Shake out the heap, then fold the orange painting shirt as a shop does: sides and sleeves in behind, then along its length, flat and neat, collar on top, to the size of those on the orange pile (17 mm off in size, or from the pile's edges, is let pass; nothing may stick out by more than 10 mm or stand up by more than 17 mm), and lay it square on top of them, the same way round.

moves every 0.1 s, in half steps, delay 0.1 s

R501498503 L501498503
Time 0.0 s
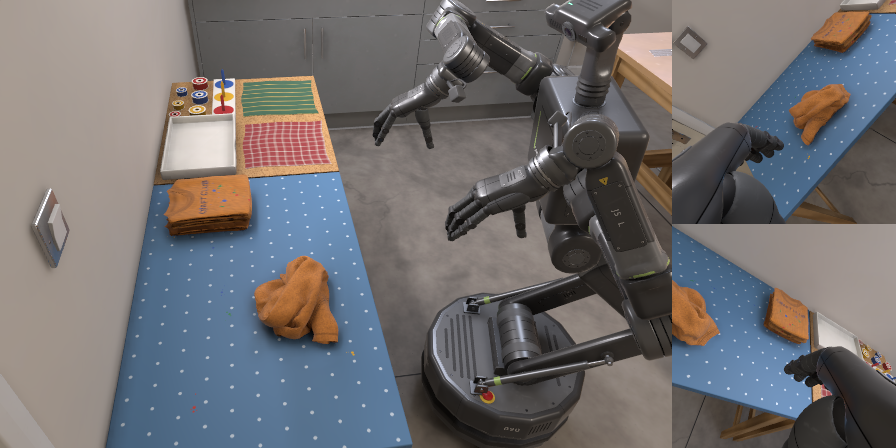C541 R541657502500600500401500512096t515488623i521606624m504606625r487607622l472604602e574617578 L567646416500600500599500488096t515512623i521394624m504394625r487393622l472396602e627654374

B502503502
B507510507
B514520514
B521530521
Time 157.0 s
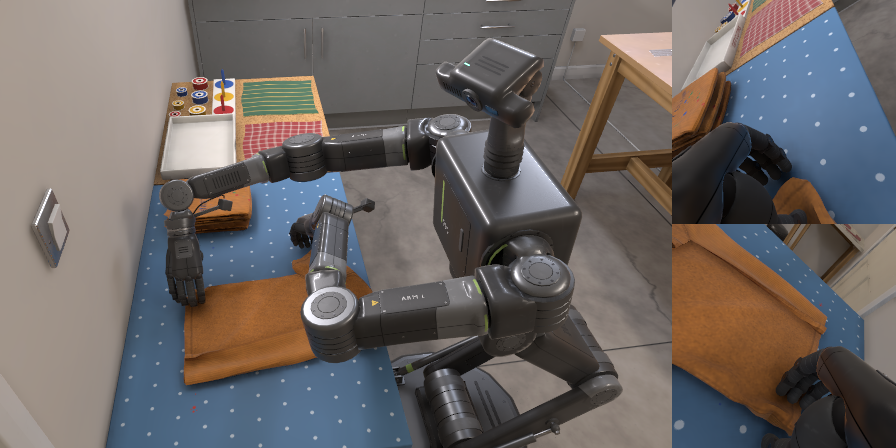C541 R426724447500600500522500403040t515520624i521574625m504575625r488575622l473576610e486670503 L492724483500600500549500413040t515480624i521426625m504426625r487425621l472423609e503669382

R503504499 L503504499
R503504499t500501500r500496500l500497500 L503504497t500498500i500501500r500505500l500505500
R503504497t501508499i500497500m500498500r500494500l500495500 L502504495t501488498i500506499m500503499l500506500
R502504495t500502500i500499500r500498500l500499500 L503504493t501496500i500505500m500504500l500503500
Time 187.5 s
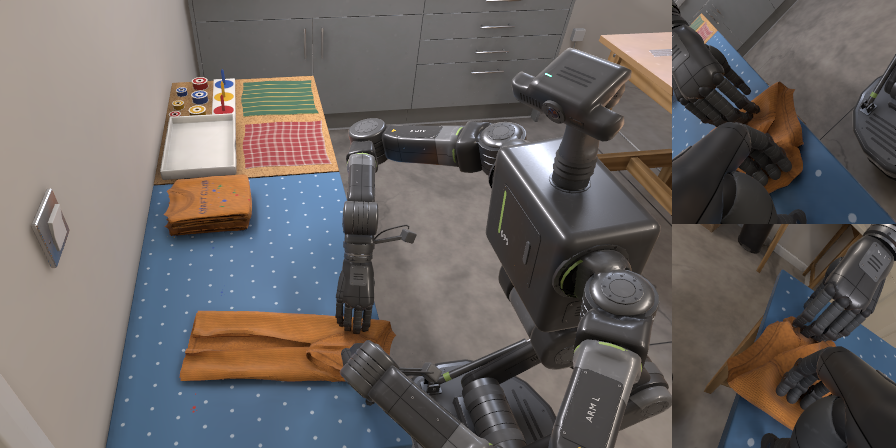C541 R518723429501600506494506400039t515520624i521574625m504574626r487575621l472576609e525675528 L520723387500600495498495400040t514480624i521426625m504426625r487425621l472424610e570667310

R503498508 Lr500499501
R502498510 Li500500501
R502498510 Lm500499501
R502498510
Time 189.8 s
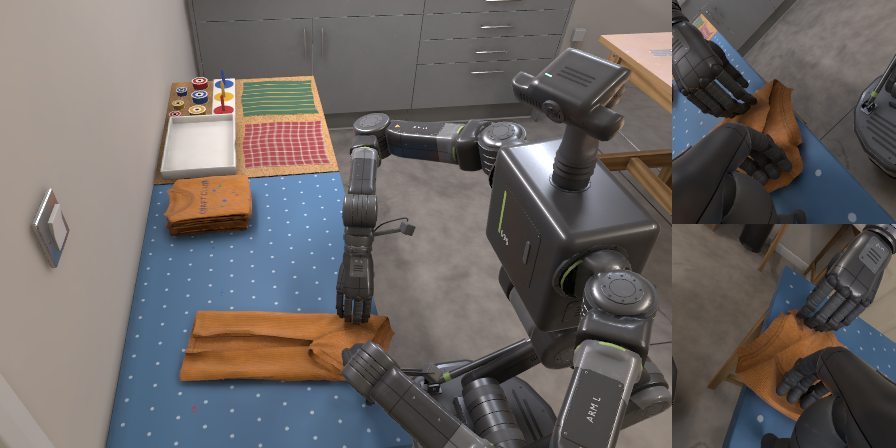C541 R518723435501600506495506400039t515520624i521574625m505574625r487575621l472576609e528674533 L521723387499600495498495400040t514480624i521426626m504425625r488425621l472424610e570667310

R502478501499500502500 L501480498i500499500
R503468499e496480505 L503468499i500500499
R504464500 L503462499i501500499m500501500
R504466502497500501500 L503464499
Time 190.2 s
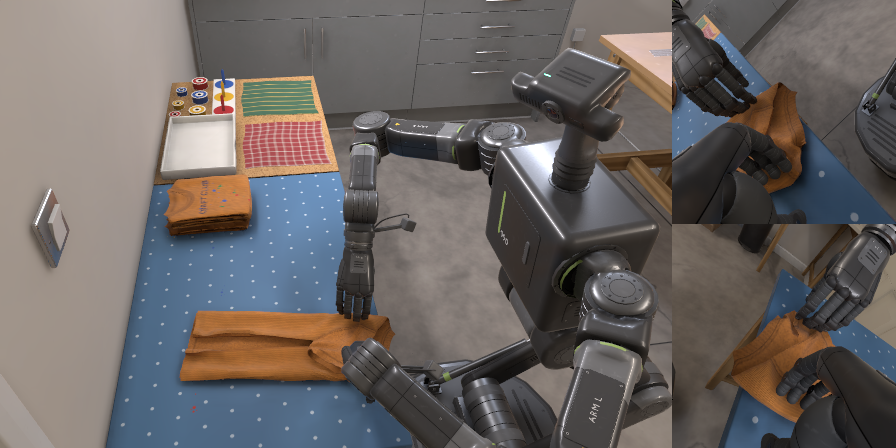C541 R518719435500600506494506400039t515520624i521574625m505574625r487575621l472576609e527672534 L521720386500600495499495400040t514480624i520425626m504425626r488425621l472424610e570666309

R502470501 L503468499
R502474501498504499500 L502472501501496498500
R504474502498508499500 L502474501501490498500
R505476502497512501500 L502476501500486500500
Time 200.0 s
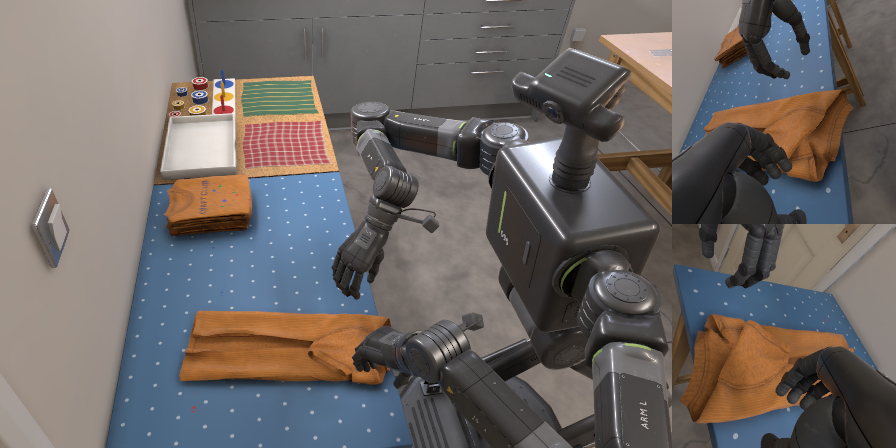C541 R519704436499600501434500425039t515520624i521574626m504574625r487575621l472576609e524665532 L527704383501600500560499420040t514480624i521426625m504425625r488425622l472424610e587657301

R509498509
hold
hold
hold
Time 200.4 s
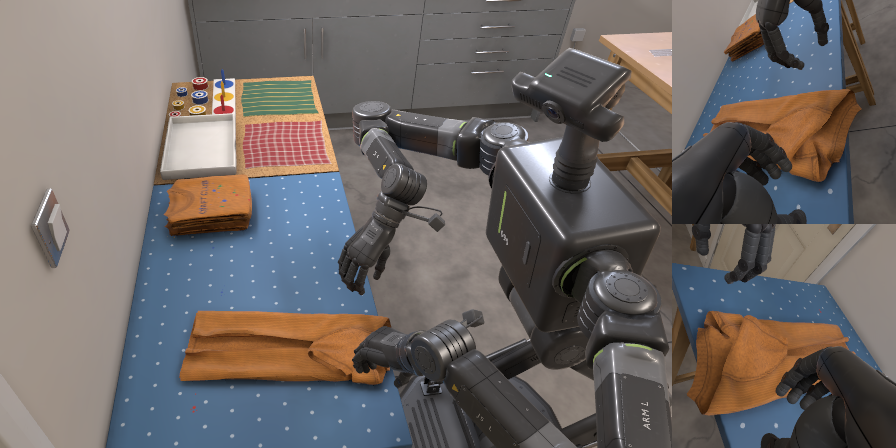C541 R521704438500600500430500428039t515520624i521574626m504574625r487575621l472576609e526665533 L527704383500600500564500423040t514480624i521426625m504425625r488425622l472424610e588657301

hold
B496501500
B485505500
L505496502500500500500 B472509500
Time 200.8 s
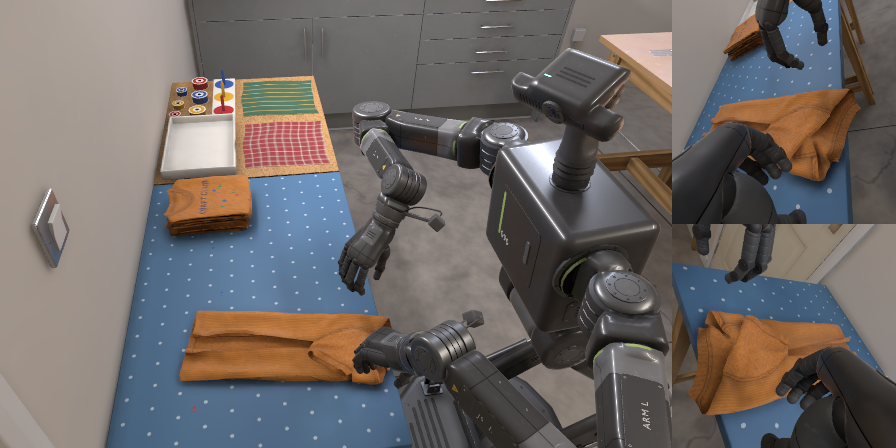C541 R522705438500600500430500428039t515520624i521574626m504574625r487575621l472576609e526665533 L528704383500600500564500423040t514480624i521426625m504425625r488425622l472424610e588657301

L512494499 B467510500
B474508500
hold
R486506502
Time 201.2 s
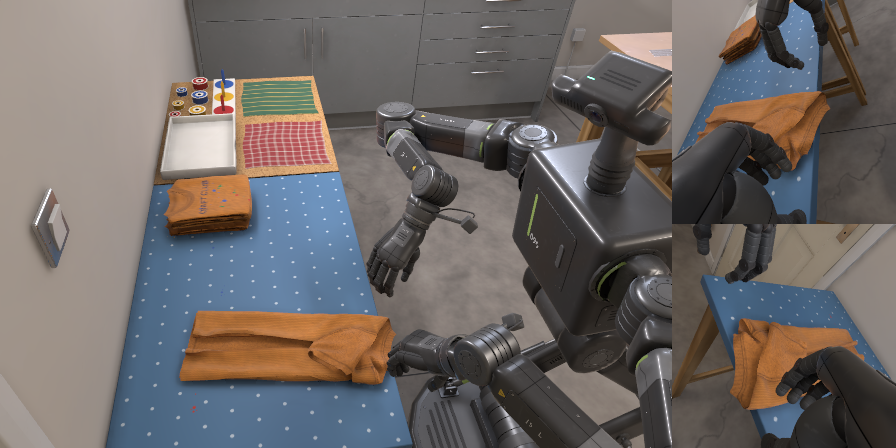C541 R537703435499600501430499428039t515520624i521574626m504574625r487575621l472576609e538665531 L543703381499600500564501423040t514480624i521426625m504425625r488425622l472424610e601657299

hold
hold
hold
hold
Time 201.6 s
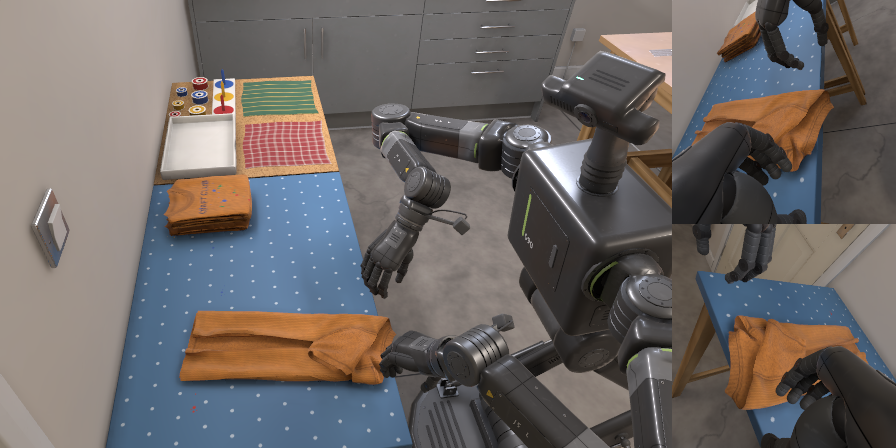C541 R533705436500600500430500428039t515520624i521574626m504574625r487575621l472576609e538665531 L539704381501600500564500423040t514480624i521426625m504425625r488425622l472424610e600657299

hold
hold
hold
hold
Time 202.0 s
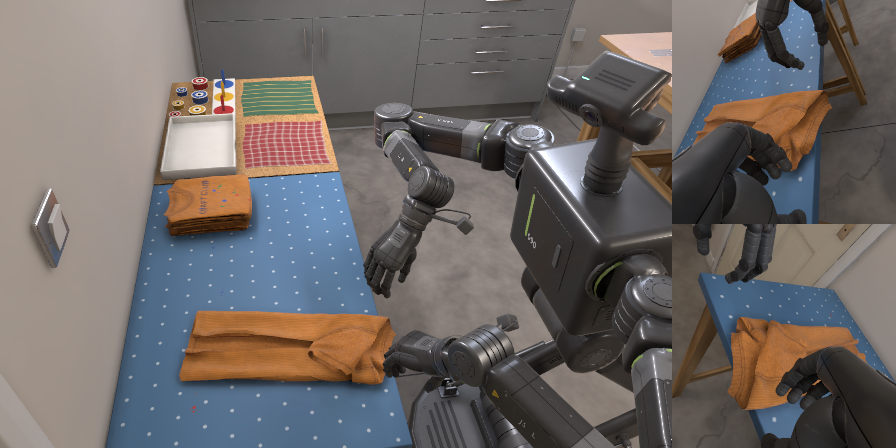C541 R534704436500600500430500428039t515520624i521574626m504574625r487575621l472576609e539665531 L541704381500600500564500423040t514480624i521426625m504425625r488425622l472424610e601657299

R502498501499502502500 L501498503500498500500
R499498497496510505500 L491498511504488502500
R494500493490520507500 L479500521508476501500
R491506491488528508500 L471504526511470500500
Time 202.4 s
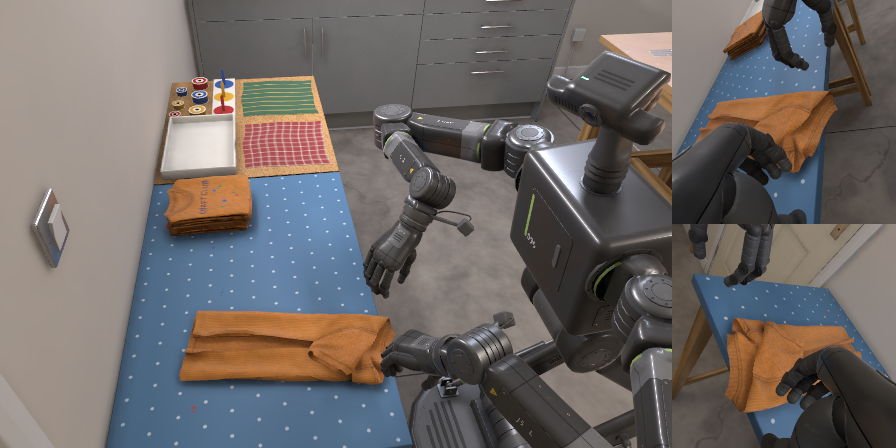C541 R534704435498600498427497432039t515520624i521574626m504574625r487575621l472576609e538665531 L539704382500600502568502427040t514480624i521426625m504425625r488425622l472424610e600658299

R491510490488532508500 L467510529511466500500
R495516487488530508500 L468516532512466503500
R498520486489528510500 L471520531510468502500
R499524487490522507500 L475524526508476501500
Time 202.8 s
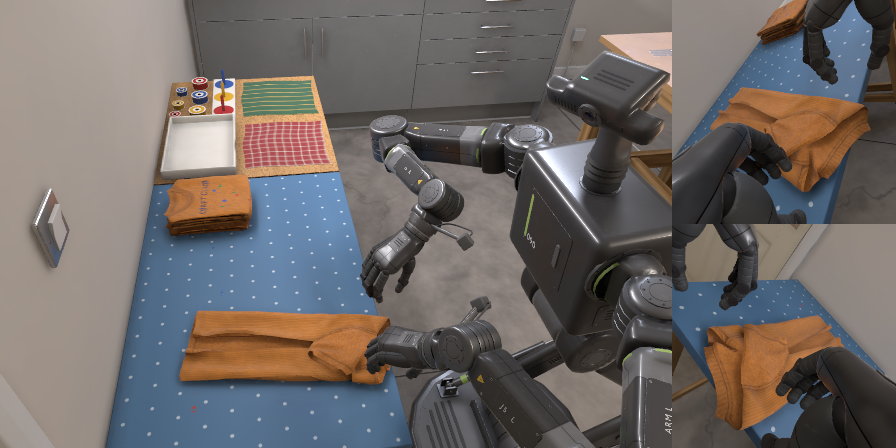C541 R532707432491599490414488450039t515520624i521574626m504574625r487575621l472576609e537671526 L532707389498599510584507446040t514480624i521426625m504425625r488425622l472424610e593661302

R501526487493516506500 L479526521505482502500
R503530488 L487530518
R506530487499502502500e498518484 L491532516500496500500
R509532491 L495532511
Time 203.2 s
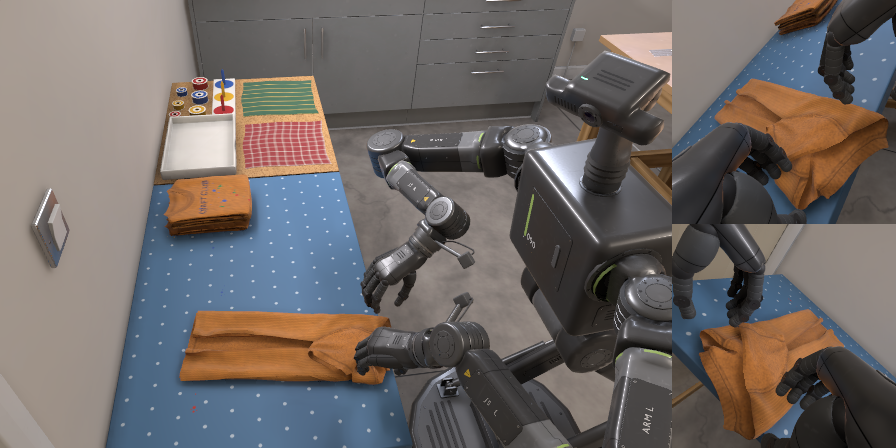C541 R531713429487598488410483459039t515520624i521574626m504574625r487575621l472576609e536678521 L527713393496599513589509456040t514480624i521426625m504425625r488425622l472424610e588666305

R510530493 L497530507
R506520496 L500520504
hold
hold
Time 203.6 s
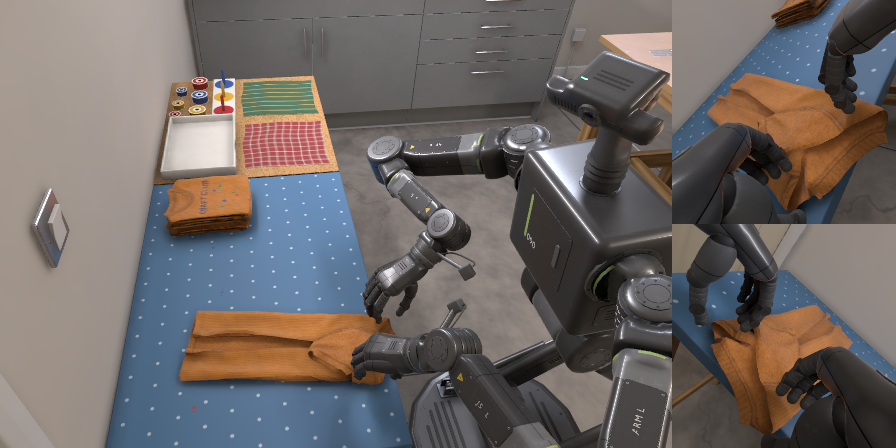C541 R533719427487598488410483459039t515520624i521574626m504574625r487575621l472576609e537682519 L526719394496599512589509456040t514480624i521426625m504425625r488425622l472424610e586670307

hold
R501502503 L502502501
R501506503 L502506501
R502512501 L502508501
R502514501 L501510503502500501500
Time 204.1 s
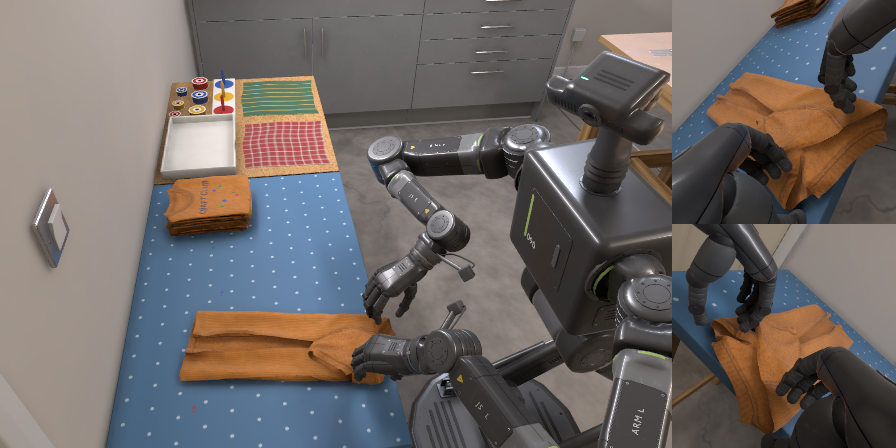C541 R532720428487598488410483459039t515520624i521574626m504574625r487575621l472576609e537682519 L526720394496599512589509456040t514480624i521426625m504425625r488425622l472424610e586670307

R502514501 L501512503
R501512503 L502512501e500500500
R501512503 L502510501
R502510501 L502508501
